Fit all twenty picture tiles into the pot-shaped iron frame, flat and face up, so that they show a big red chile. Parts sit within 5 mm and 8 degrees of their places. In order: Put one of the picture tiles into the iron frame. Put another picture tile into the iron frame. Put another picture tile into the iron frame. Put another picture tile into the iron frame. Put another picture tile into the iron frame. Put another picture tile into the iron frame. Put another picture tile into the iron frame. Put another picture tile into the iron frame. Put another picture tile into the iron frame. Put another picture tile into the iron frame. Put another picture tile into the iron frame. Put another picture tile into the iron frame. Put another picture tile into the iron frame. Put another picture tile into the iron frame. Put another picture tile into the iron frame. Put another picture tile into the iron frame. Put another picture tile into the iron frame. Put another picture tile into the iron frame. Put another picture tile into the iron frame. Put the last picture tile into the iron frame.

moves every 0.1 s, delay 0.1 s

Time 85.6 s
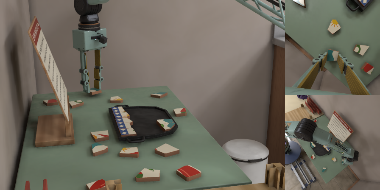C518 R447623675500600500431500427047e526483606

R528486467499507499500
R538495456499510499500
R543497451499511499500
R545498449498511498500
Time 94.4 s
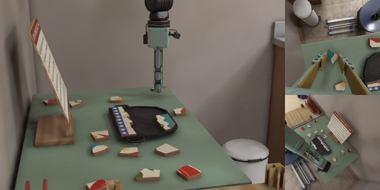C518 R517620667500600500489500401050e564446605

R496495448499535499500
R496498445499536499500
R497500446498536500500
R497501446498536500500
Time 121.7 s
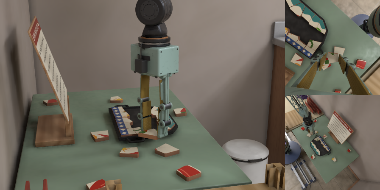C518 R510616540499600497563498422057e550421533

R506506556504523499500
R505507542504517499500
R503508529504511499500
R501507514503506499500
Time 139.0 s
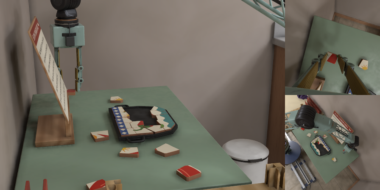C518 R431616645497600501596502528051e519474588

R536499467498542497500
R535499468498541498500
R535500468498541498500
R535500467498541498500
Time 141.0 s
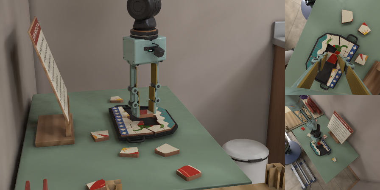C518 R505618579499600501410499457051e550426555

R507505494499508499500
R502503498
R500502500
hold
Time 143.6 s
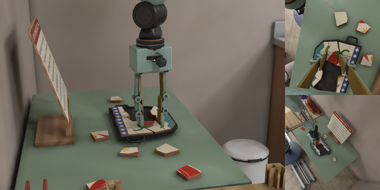C518 R507622576500600500405500468057e548428556

R494487498500493500500
R482491494500480500500
R470496490500467500500
R460500486500457499500
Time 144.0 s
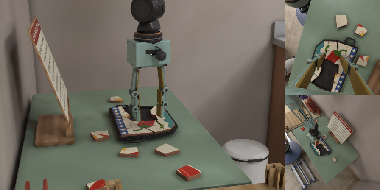C518 R503618574499600500413500450070e547427552

R457500485500453500500
R456500484499452501500
R456501484499452501500
R458502485499454501500
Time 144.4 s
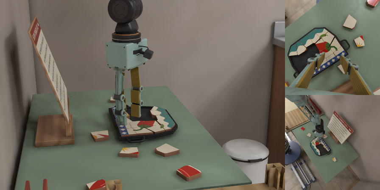C518 R485618568501600500463500407070e538432546

R460504486500456501500
R467506489499464502500
R477507492499475502500
R488506496499487502500
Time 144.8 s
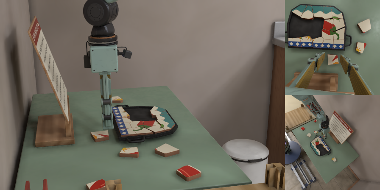C518 R471619563502600500516500401070e532436543

R495504498500495502500
R499502500500499502500
hold
hold
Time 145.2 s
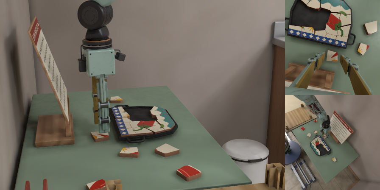C518 R468621562501600500528500404070e530438543

R500502500
R500505499
R500510499
R500513500
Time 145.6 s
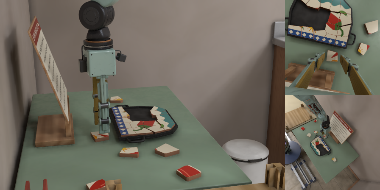C518 R468622562500600500528500404070e529438543

R500513500
R500510500
R500506500
R499504500
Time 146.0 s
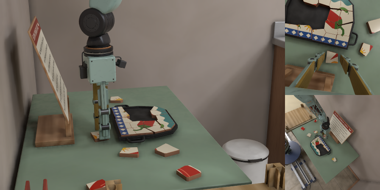C518 R468627562500600500528500404070e526442544

hold
R500500500
R501500500500500500482
hold
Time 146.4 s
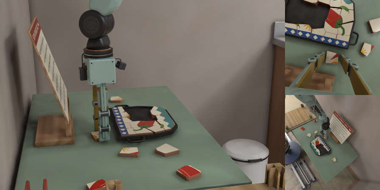C518 R468628562500600500528500404070e526442544

hold
hold
hold
hold
R500494500500500500495
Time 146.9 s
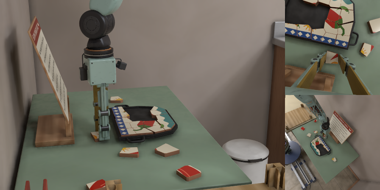C518 R468628562500600500528500404056e526442544

R500487501
R501476503
R503471508
R510476523500501499500
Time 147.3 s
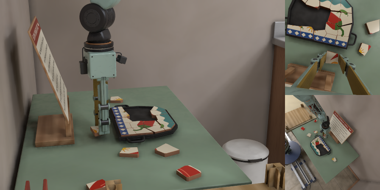C518 R469620563500600500528500404056e531437543

R517486539500502499500
R523496553499503499500
R526498559500503500500
R528501563501503500500
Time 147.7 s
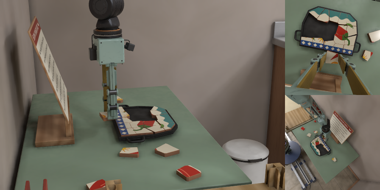C518 R476616579500600499525499403056e537435551

R528501562502503499500
R527503560502503499500
R524505554502503499500
R519507543
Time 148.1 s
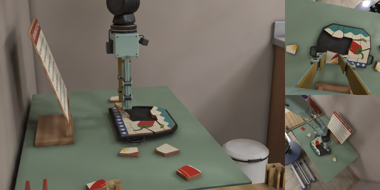C518 R487617604499600498521498402056e544435567

R513508531
R508507517503501499500
R503505507
hold
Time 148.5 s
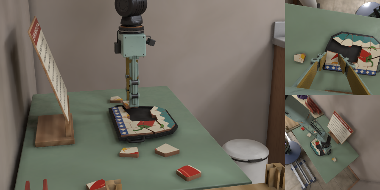C518 R492619616500600499519499402056e546438576

R500501500
R500501499
hold
hold
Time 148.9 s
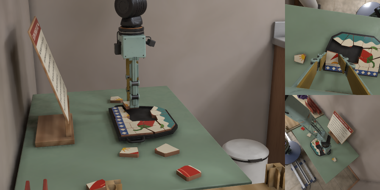C518 R492620616500600500519500402056e546438576

hold
R500501500
R500503500
R500505501
R500507500
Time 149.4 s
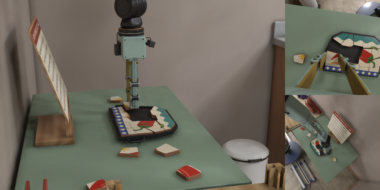C518 R491621616500600500519500402056e545439576

R500507500
R500506500
R499504500
R497503500
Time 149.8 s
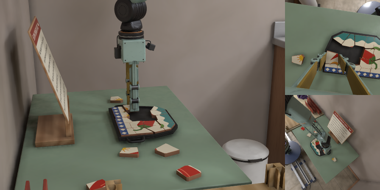C518 R491624616500600500519500402056e544440577

R497502501
R498502501
hold
hold
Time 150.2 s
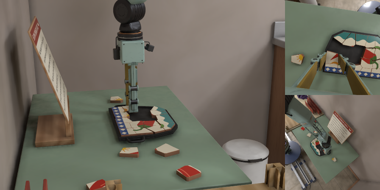C518 R491625616500600500519500402056e543441578

hold
R500500500500500500510
R500501500500500500506
hold
hold
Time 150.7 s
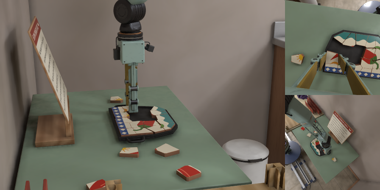C518 R491625616500600500519500402061e543441578

R500500500
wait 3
R500495500
R500489500500500500506
R502484498500502500500
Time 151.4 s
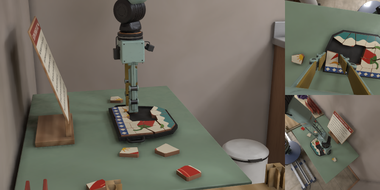C518 R490624616500600500519500402062e543441577

R504483493500506500500
R511488479500519500500
R517495466499531500500
R522500459499538500500
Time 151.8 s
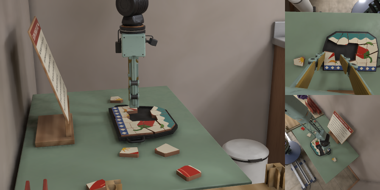C518 R494618610500600500501500400068e547436573

R523500459499540499500
R523499458499539499500
R522500459499538499500
R521500462499536499500
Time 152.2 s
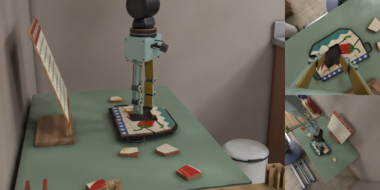C518 R503618593499600501448500415068e550430564

R515500471498527499500
R510500482498517499500
R504500492498508499500
R501500498
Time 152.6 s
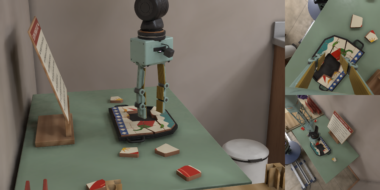C518 R509618582499600501421500439068e552426558

hold
hold
hold
hold
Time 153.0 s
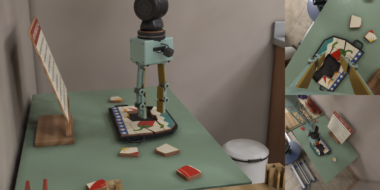C518 R508618582500600500421500438068e552426558

B496503500
B488510500
B477520500
B466529500
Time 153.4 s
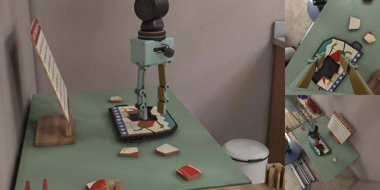C518 R509618579500600499421500438068e552426556

B458535500
B452539500
B451541500
B453540500
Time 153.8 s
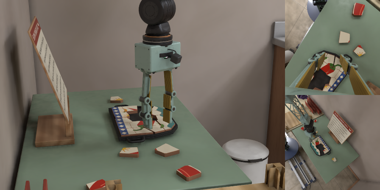C518 R514618553500600500421500438068e557426529

B458536500
B465529500
B475521500
B487511500
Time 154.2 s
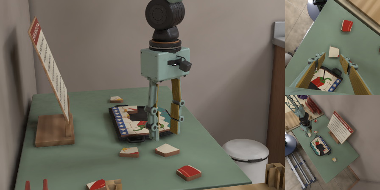C518 R518618535500600500421500438068e560426512

hold
hold
hold
hold
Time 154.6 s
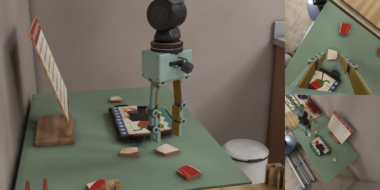C518 R518618533500600500421500438068e561426508

hold
hold
R500503500
R500507499
R500514499
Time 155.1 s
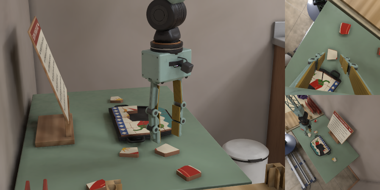C518 R518619533500600500421500438068e560427509

R500519499
R500519500
R500515500
R500509500
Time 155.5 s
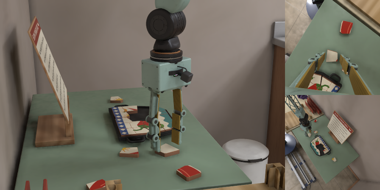C518 R518626532500600500421500438068e555432512

R500506500
hold
hold
R500499500500500500483
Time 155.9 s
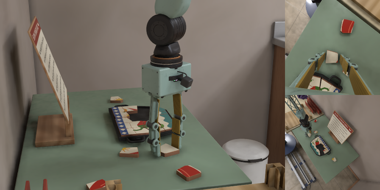C518 R518628532500600500421500438068e554433512

hold
R500500500
hold
hold
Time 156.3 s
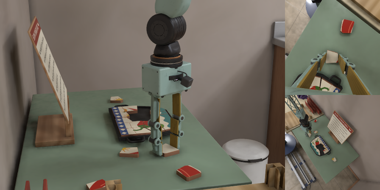C518 R518628532500600500421500438054e554433512

hold
R500501500501500500496
hold
hold
hold
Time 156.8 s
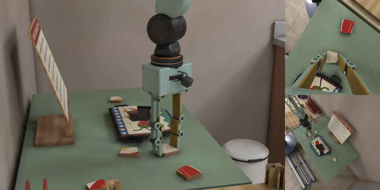C518 R518628532500600501421500438054e554432512

R500495500
R500488501
R500477503500499500500
R498472508499497500500
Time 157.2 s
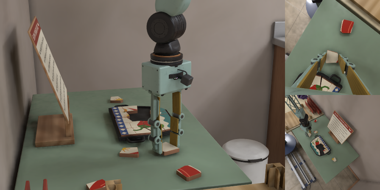C518 R518625533500600501421500438054e556431511

R495476525499493500500
R492486542500489500500
R490495557500486499500
R489498564500484500500
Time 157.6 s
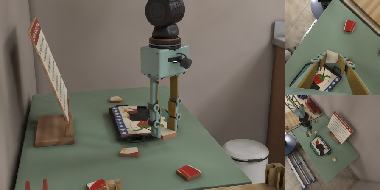C518 R516616545500600499429499429054e563428516

R488501568501483500500
R488502568502482501500
R487501568503482501500
R488501568503482501500
